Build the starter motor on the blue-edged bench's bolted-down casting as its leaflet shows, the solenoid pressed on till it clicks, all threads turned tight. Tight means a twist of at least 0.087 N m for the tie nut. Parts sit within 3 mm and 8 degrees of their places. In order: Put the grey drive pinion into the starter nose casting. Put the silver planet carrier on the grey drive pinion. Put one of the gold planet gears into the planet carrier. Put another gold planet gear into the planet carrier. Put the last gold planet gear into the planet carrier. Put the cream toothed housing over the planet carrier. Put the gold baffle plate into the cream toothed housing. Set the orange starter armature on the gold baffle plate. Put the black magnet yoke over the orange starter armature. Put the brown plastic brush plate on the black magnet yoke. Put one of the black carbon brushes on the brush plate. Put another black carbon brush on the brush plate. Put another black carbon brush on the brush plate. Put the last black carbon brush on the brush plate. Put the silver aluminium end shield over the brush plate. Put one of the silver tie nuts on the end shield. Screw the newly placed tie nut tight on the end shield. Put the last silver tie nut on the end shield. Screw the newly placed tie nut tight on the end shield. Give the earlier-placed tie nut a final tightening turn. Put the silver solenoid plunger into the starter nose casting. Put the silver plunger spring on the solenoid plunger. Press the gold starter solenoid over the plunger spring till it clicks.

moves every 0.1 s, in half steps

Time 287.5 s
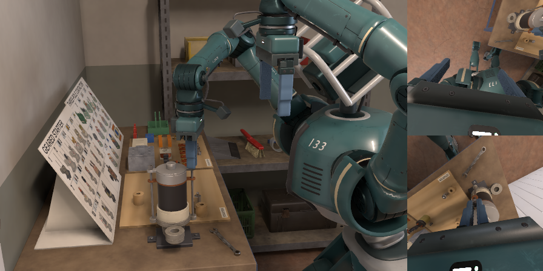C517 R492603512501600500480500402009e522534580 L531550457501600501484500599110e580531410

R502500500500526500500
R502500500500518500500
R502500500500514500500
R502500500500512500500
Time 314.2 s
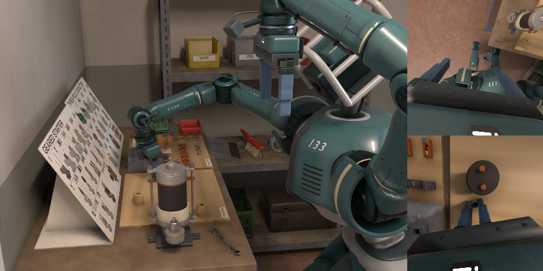C517 R461649601523597511542500409015e517579623 L532550457500600501484499599110e580531411

R500482500
R500462500
R500438500
R502418498500498500500
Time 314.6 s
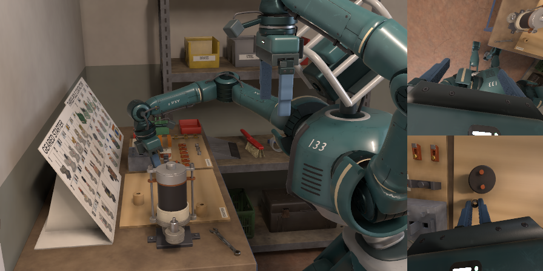C517 R461641601523597511542500409015e518577623 L532550457500600501484499599110e580531411

R504406484500492500500
R508406466500486498500
R511416442502482498500e494458476
R513430424502482500500e490458470
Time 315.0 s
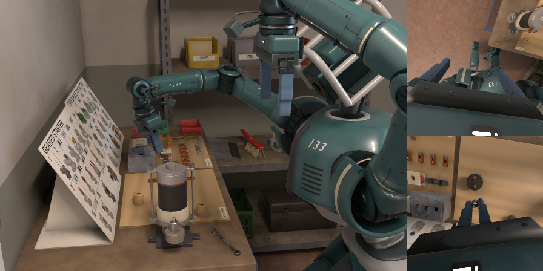C517 R462622595522597513550500413015e518570621 L532550457501600501484500599110e580531411

R517444412500480500500e484464466
R517454406500480498500
R517462402500480498500
R517468398500480500500
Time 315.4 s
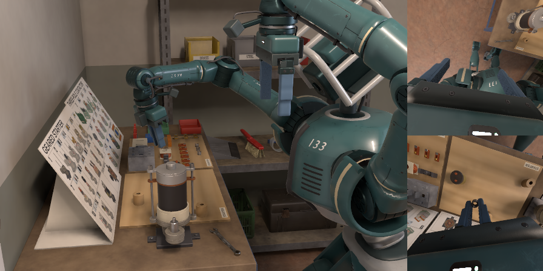C517 R466612575521596517562500422015e514563612 L532550457500600501484500599110e580531411

R519470398498478500500
R519470398498478500500e479470442
R519470400500478500500
R519470400500478500500e485462428
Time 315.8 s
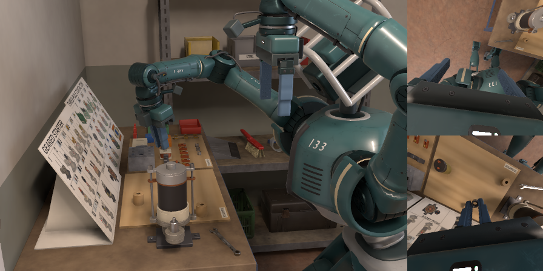C517 R471605553517596520574500433015e510557600 L532550457500600501484500599110e580531411

R517472400500478500500e491460422
R517470398498478500500e491466420
R517470398498478500500e489478418
R517470400500480500500e493480416
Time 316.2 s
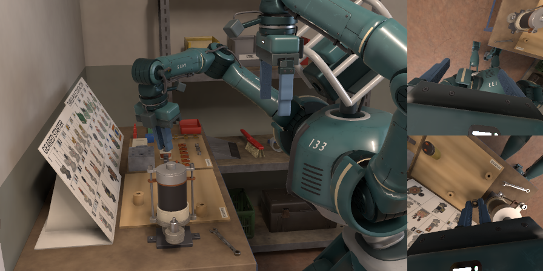C517 R475599532514597522584500446015e508550583 L532550457500600501484500599110e580531411

R519474398500480500500e503474408
R519478396500478500500e509478404
R519490396500478500500e505494406
R517508398500480500500e499510410
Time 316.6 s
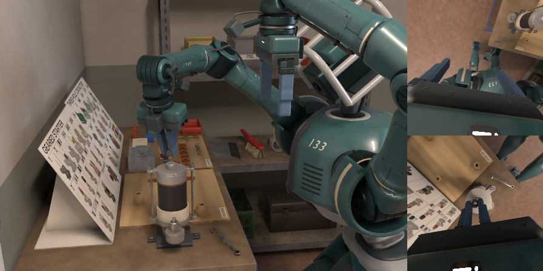C517 R479595510511596524591500460015e509546563 L532550457500600500484500599110e580531411

R515538410498480500500e493522424
R511566428498480500500e491530444
R506588456500482500500e484534468
R502598478500482500500e480534486
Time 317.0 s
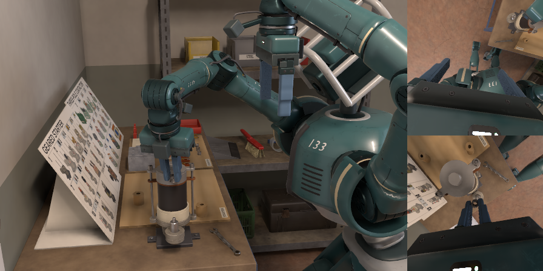C517 R482607494507596526596500473015e507552550 L532550457500600501484499599110e580531411

R500592492498486500500
R500576498498488500500
R498552500
R500532500
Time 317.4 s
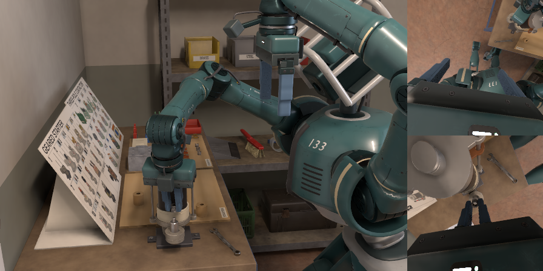C517 R482623493505596526598500481015e504558550 L532550457500600501484499599110e580531410

R500514500
hold
hold
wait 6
R500502500
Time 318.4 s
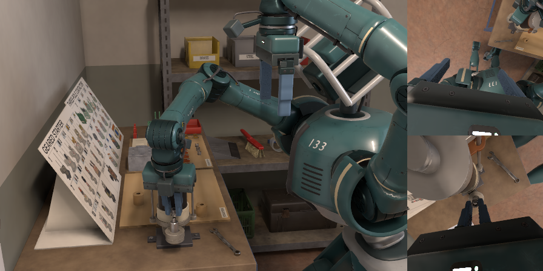C517 R482625493505597525598500481015e503559550 L532550457500600501484499599110e580531410

R500504500
R500508500
R500508500
R500506500
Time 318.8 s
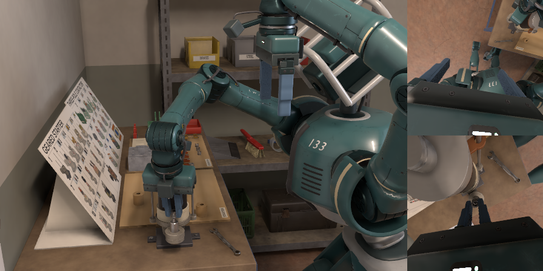C517 R482626493505597526598500481015e503559550 L532550457500600501484499599110e580531411

hold
R498504500
hold
R500504500
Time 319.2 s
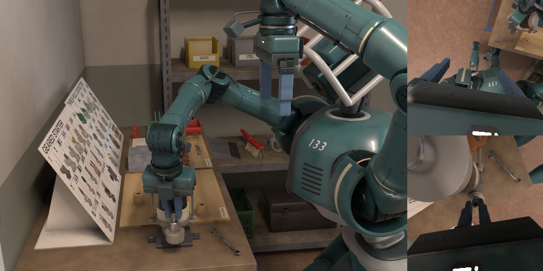C517 R482627493505597526598500481015e503560550 L532550457500600501484499599110e580531410

hold
R500506500
R500508500
R500510500
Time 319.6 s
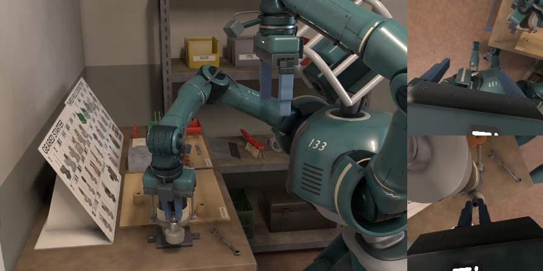C517 R482628493505597525598500481015e502560550 L532550457500600501484499599110e580531410

R500508500
hold
R500502500
R500502500
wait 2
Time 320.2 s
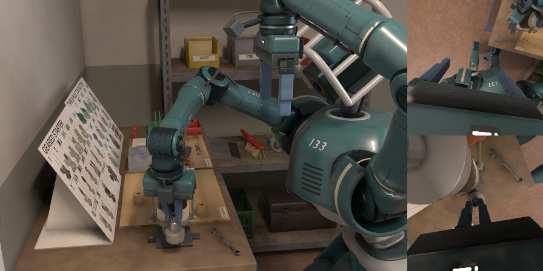C517 R482629493505597525598500481015e502561550 L532550457500600501484500599110e580531410

R500502500500500500540
R500502500500500500540
R500502500500500500540
R500500500500500500539
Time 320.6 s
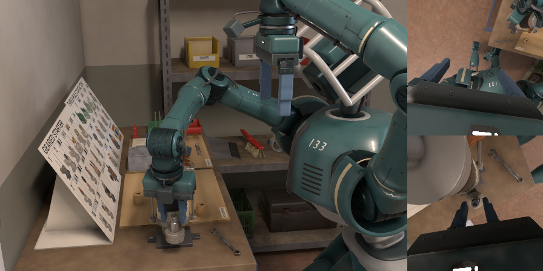C517 R482629493505597525598500481039e502561550 L532550457500600501484499599110e580531410

hold
hold
hold
hold
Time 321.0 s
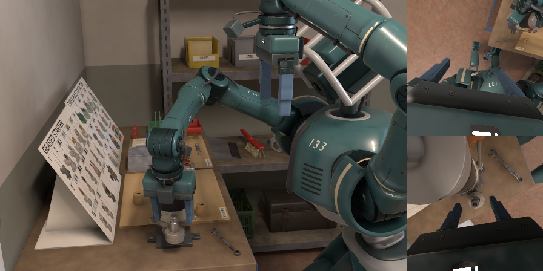C517 R482629493505597525598500481064e502561550 L532550457500600501484499599110e580531410

R500490500
R500470500
R500442500500496500500
R500416500500492500500
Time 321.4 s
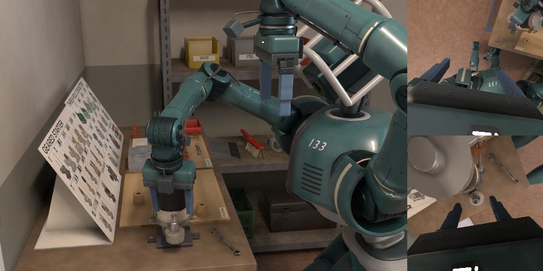C517 R482621493505597526599500483064e503558550 L532550457500600501484499599110e580531411

R500398508500490500500
R498394522500488500500e526454516
R496406546500486500500
R497426572500486500500
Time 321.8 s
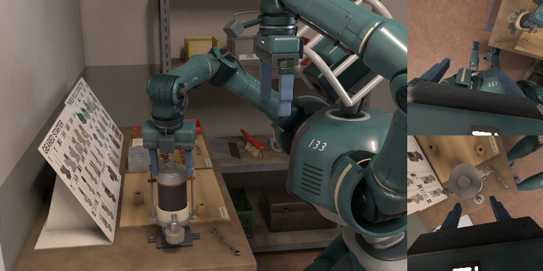C517 R481600500502597525600500492064e508549554 L532550456500600501484499599110e580531411

R495454594500486500500
R493482606502486498500
R493502608502484498500
R493516610500484500500e511504604
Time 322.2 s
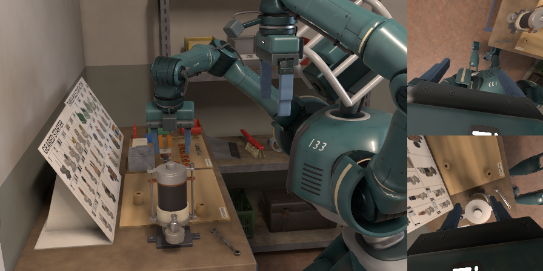C517 R479597522500597526600500504064e509546575 L532550457500600501484499599110e580531411

R493522610500484500500e517508604
R493524610500486500500
R493526610502484500500
R493526610502484500500
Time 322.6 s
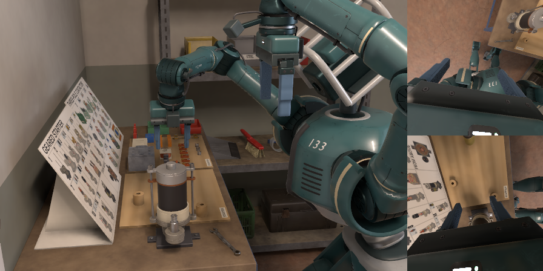C517 R478602546496597525599500515064e513550597 L532550457500600501484499599110e580531410

R493524608502486498500
R493524610500486498500e539534586
R493526610500484500500e545536582
R495524606500484500500
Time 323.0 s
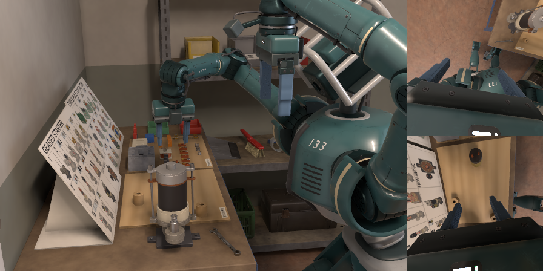C517 R476607569493597524596500526064e521558616 L532550457500600501484499599110e580531410

R495528606502486500500
R493534606502486500500
R493546602502486500500
R493558592500488500500
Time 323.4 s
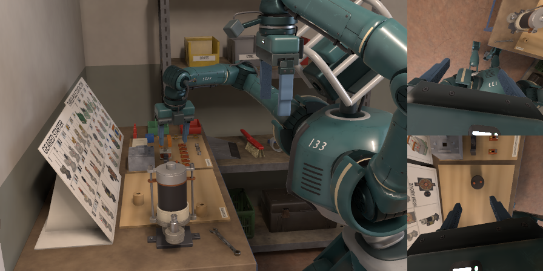C517 R474616591491597524593500537064e530570630 L532550457500600501484499599110e580531410

R495564574500490500500
R496566550500490500500e528534524
R498558528502492500500
R498540512
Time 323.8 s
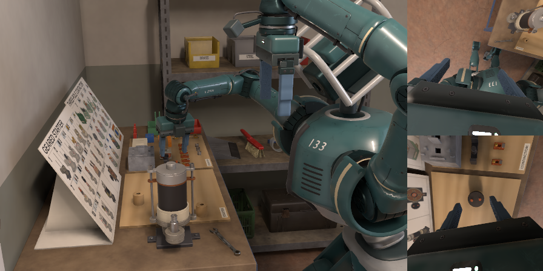C517 R473629601490597523591499542064e537578636 L532550457500600501484499599110e580531410

R500524504500498500500
hold
hold
hold
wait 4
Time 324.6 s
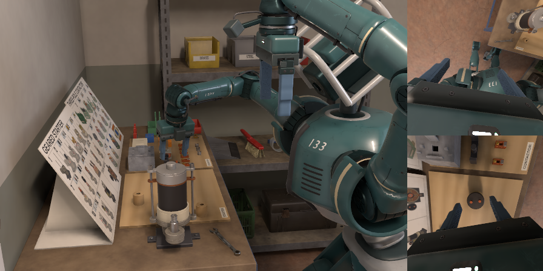C517 R473631601490597523590500543064e537579637 L532550457500600501484500599110e580531411

R500514500
R500530498
R500540500
R498538500
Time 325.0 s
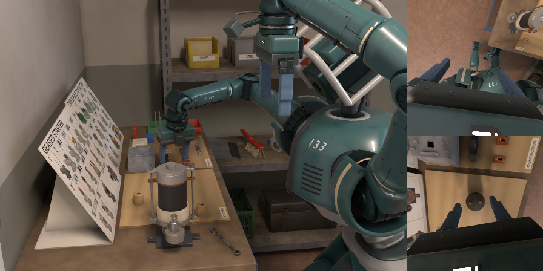C517 R473636601490597523590500543064e537581637 L532550457500600501484500599110e580531411

R500532500
R500524500
hold
R500504500
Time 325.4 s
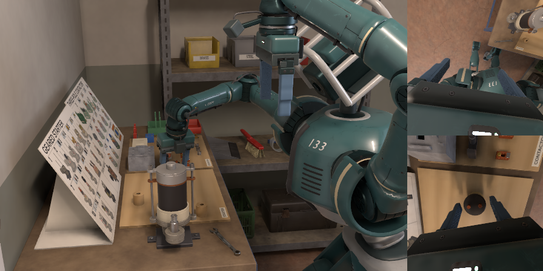C517 R473641601490597523590499543064e536582637 L532550457500600501484500599110e580531411

hold
hold
R500500500500502500473
hold
R500500500500500500500
